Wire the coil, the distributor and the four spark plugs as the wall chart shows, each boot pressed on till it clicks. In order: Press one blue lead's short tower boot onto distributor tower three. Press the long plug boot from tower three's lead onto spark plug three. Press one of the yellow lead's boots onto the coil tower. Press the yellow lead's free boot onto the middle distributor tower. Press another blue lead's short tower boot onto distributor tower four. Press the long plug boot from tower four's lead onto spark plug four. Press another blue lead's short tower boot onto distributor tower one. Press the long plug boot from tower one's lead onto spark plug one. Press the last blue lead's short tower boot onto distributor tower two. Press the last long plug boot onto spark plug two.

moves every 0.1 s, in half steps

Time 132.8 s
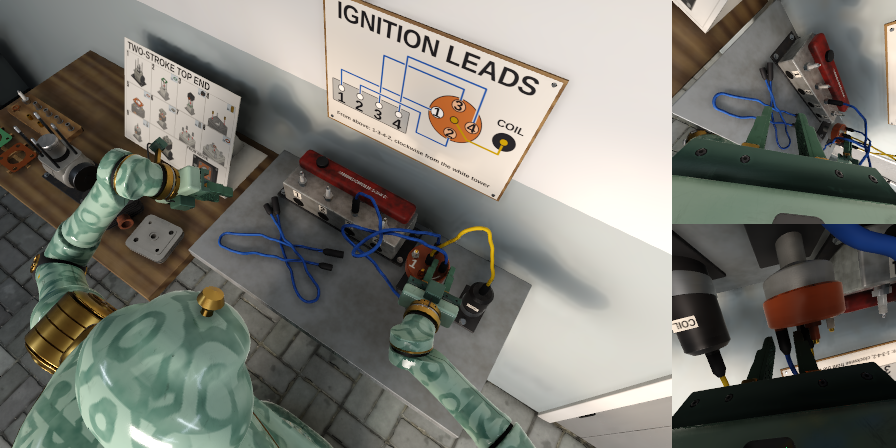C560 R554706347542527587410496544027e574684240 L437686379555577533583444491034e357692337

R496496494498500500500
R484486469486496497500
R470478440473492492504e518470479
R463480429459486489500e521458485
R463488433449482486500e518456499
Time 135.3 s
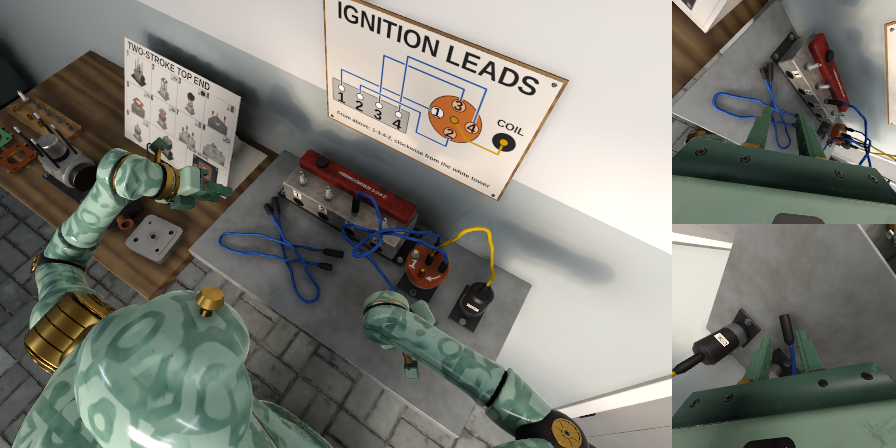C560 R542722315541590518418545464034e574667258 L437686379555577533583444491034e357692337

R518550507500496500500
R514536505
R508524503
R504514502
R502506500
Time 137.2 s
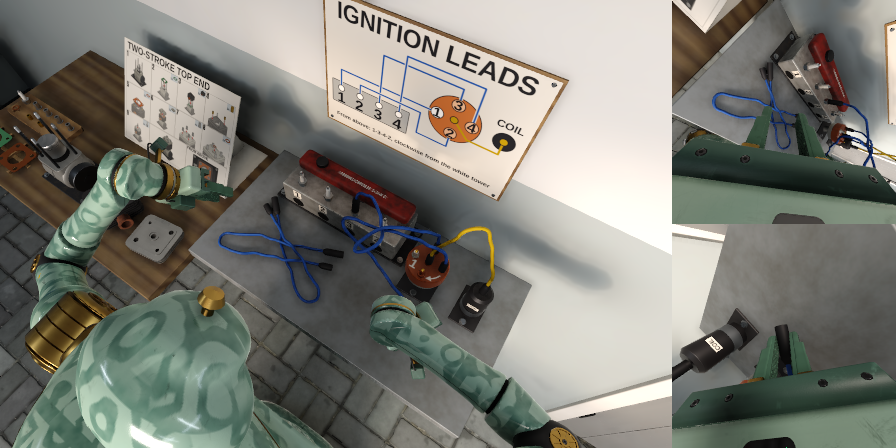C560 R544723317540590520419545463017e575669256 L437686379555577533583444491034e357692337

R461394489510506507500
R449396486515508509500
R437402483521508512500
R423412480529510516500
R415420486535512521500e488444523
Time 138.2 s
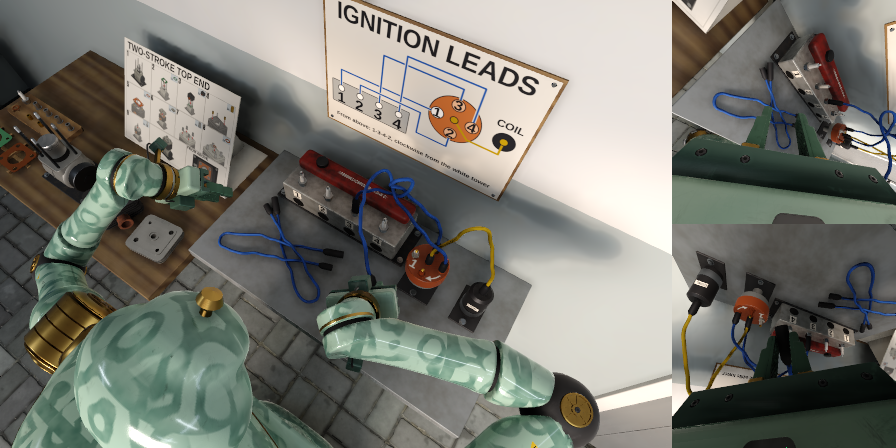C560 R514684328521575562403525503017e571650268 L437686379555577533583445491034e357692337

R524508618533510516500
R526514614531508514500
R526518612529508512500
R528524610527508512500
R526532608525508512500
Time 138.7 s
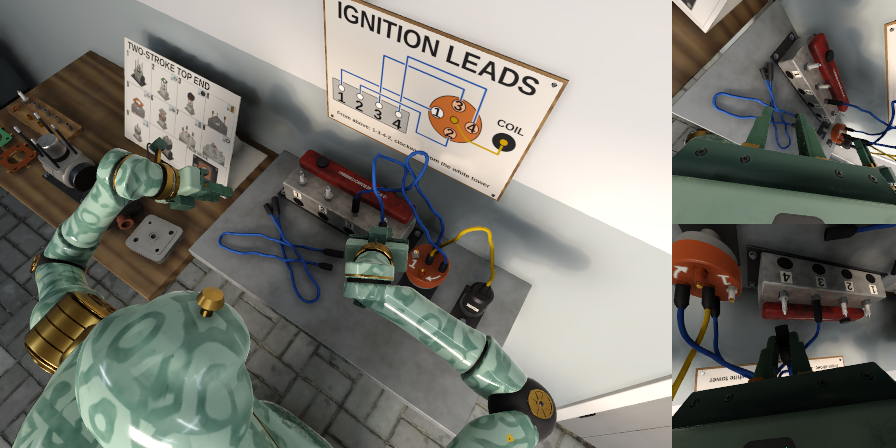C560 R521688360518559578402508516017e566669270 L437686379555577533583445491034e357692337

R521536592521506510500
R517536571518504507500e479526513
R511524541
R505508512504500500500
R500500500502500500500
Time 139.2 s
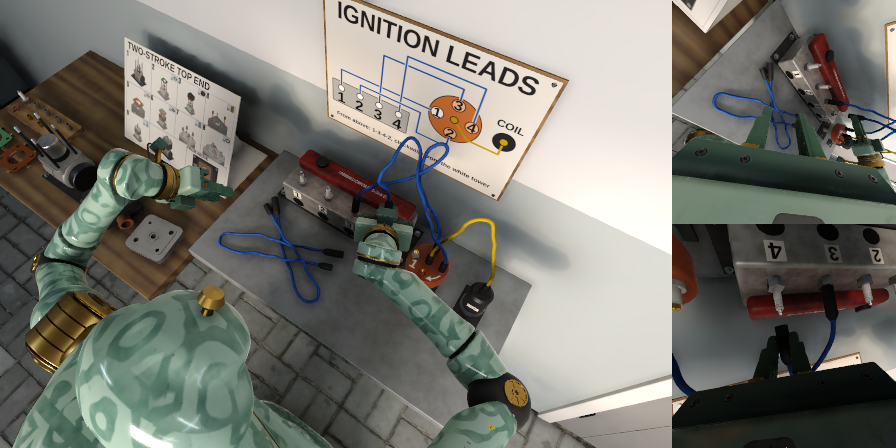C560 R525695376517551585402500520017e561675273 L437686379555577533583445491034e357692337

R500498498
hold
hold
hold
hold
hold
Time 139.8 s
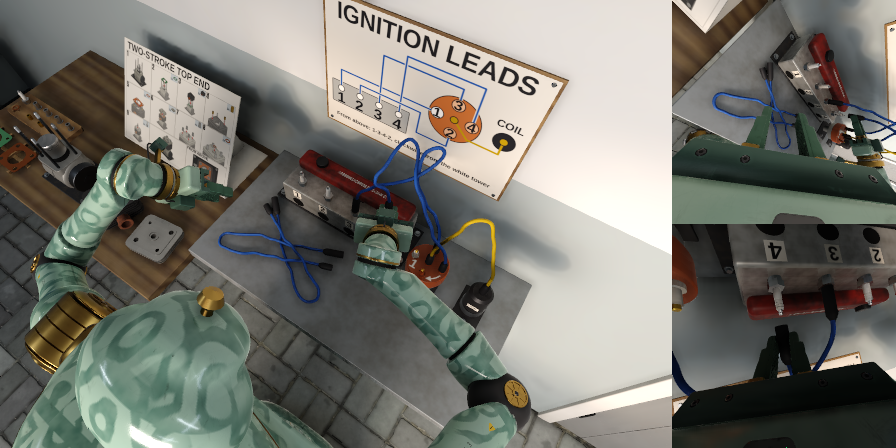C560 R525695376517550585402500520017e561675273 L437686379555577533583444491034e357692337

R498502498
R494506496502500502500
R494508496504500502500
R496510496
R498512498
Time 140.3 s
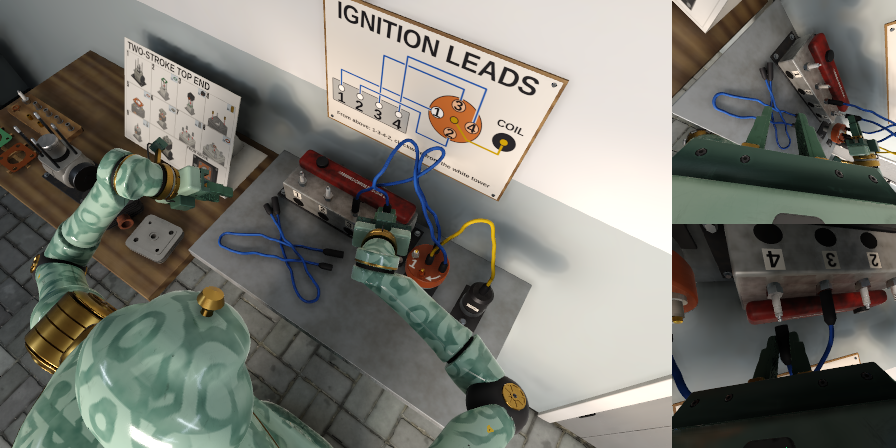C560 R524697375517549586402499520017e561677272 L437686379555577533583444491034e357692337

R498516498
R500520498
R500520498
R500518498
R500518500
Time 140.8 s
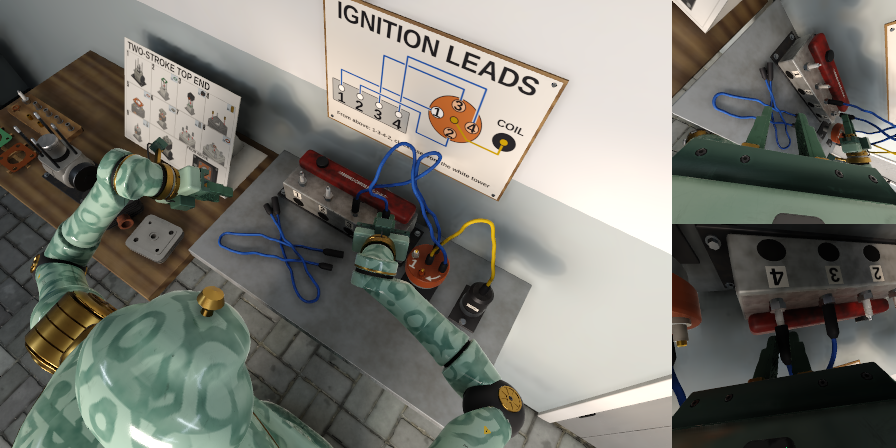C560 R524702375517549586402499520017e561680272 L437686379555577533583444491034e357692337

R500520500
R500524498
R500524498
R500526498
R500534498
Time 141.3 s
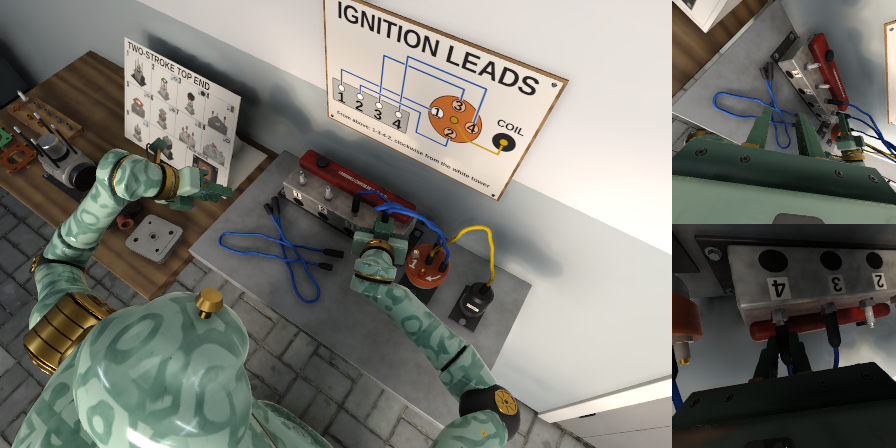C560 R524706375517547587402499520017e560682271 L437686379555577533583444491034e357692337

R500534498e496506500
R500524498e498500502
R500520498
R500512498
R500502498
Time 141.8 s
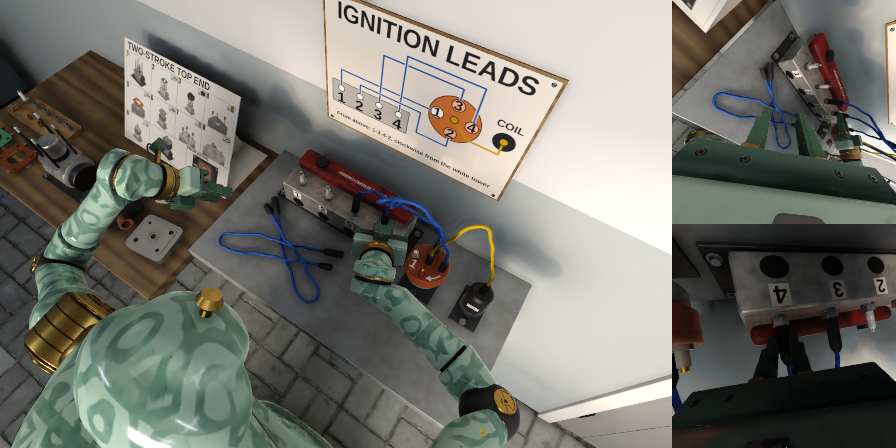C560 R524707375517547586402499520017e560683270 L437686379555577533583444491034e357692337

R500500498
hold
hold
hold
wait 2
R500500498500500500510
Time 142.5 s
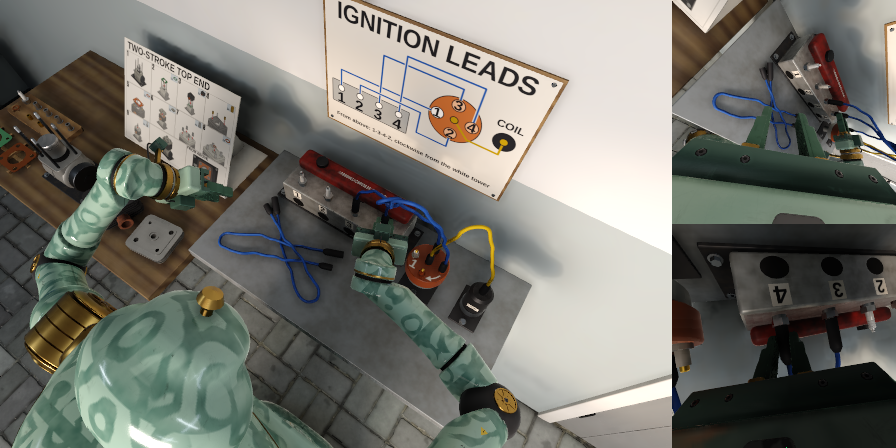C560 R524707375517549586402499520017e560682271 L437686379555577533583444491034e357692337

hold
hold
hold
R497492490
R494476470
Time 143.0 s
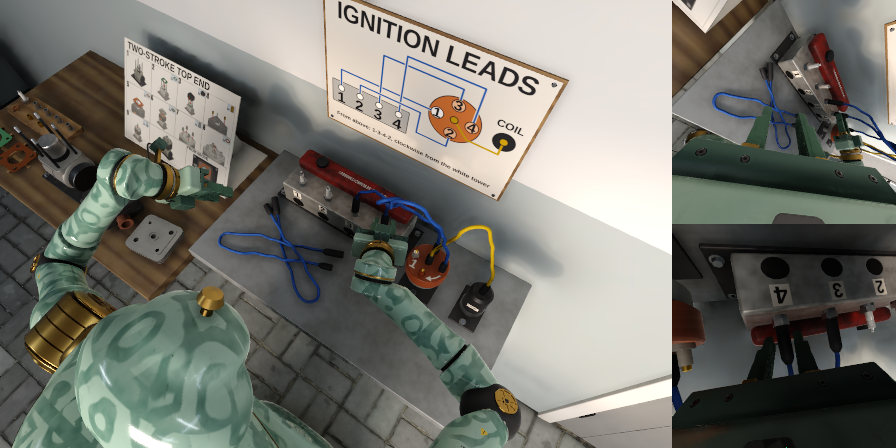C560 R523707374517549586402499520027e560682270 L437686379555577533583444491034e357692337

R490466451
R489466437e522496474
R485472427e522498470
R484478423e520504467
R494482417496504506503e521506463
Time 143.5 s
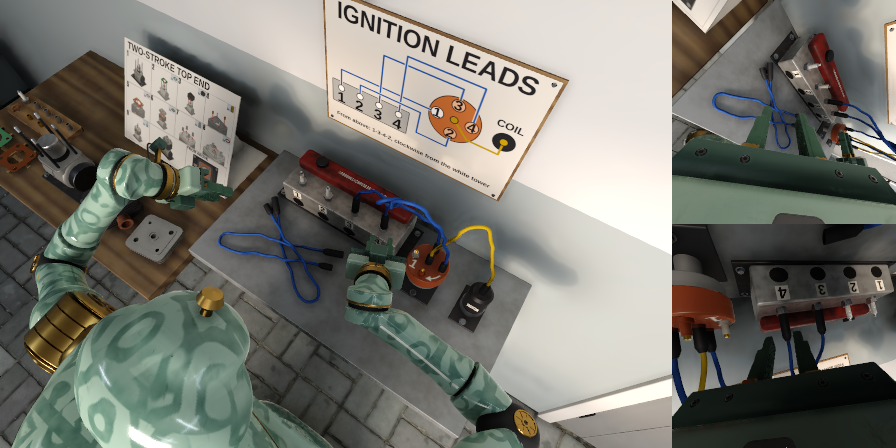C560 R520699357516549586402498520027e566682262 L437686379555577533583444491034e357692337

R513482403489510517500e530498450
R534480396482516529505e541484437
R553478402475518538500e550464423
R565478410473516542500e553448406
R572476413475512540500
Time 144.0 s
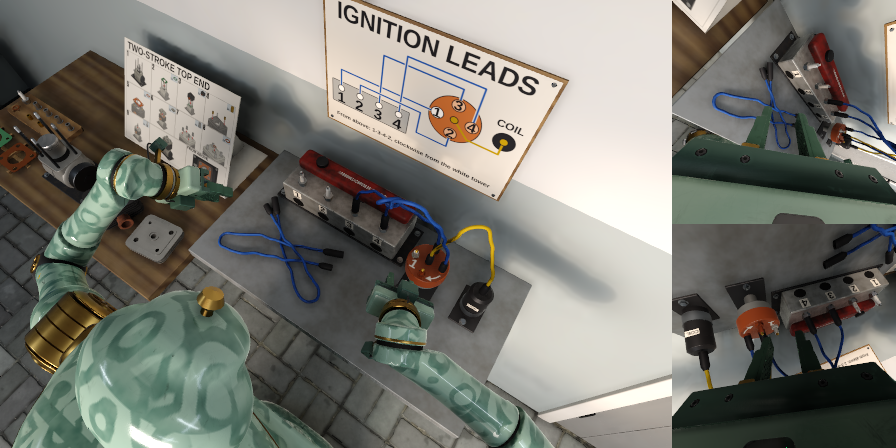C560 R530694331510567574409476534032e577676243 L437686379555577533583444491034e357692337

R574476415479508537500
R574476417486502531500
R576478417490496523503
R578482417495492516500
R580484420497486508500
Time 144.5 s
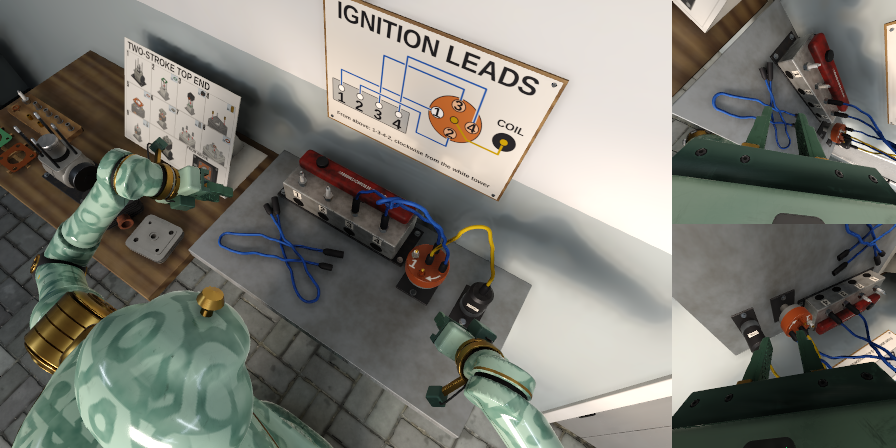C560 R551689308492576565417459538035e581660205 L437686379555577533583444491034e357692337

R582486418500480500500
R580488418503472492500
R580488418503466484500
R567490433501470482500
R535496466501484490500
